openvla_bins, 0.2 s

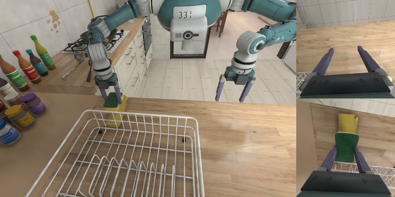R -157 11 658, 9 75 66, 99 2 -15, 52. L 332 0 593, 9 75 66, 98 5 -19, 80. Camera 507, -9 -75 -66

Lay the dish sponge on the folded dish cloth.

128 132 132 128 128 128 161 128 128 128 128 128 128 255
